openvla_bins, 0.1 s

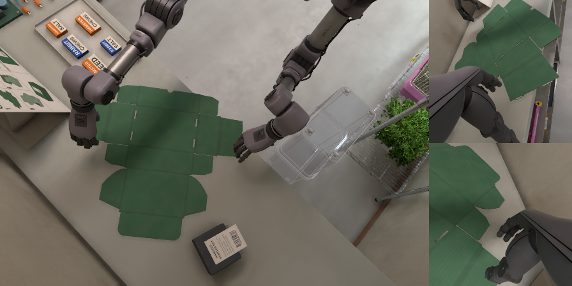R -390 -42 1046, -17 9 98, -9 99 -10, 60, tips 15 10 125, 24 84 126, 5 85 125, -14 85 122, -36 85 109. L 136 10 1095, 9 41 91, 99 -13 -4, 96, tips 15 12 123, 26 -106 124, 5 -105 126, -16 -106 122, -40 -102 103. Base. Camera 1961, 13 -30 -95

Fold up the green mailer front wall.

127 130 135 128 128 128 159 128 128 128 128 128 128 128 128 128 128 128 128 128 128 128 127 130 135 128 128 128 255 128 128 128 128 128 128 128 128 128 128 128 128 128 128 128 128 128 128
